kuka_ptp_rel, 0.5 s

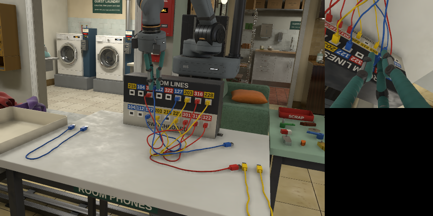R joints -31 58 25 112 -22 62 66, 439 -74 197, -19 1 -98, 94 -28 -19, 19. Torso joints 852. Base. Camera 1434 292 396, -92 -30 -26, -32 94 5

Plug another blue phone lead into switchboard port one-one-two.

PTP_REL {A1 7.01, A2 0.77, A3 8.98, A4 -3.33, A5 -0.21, A6 -7.53, A7 -7.40}
GRIP(10.2)
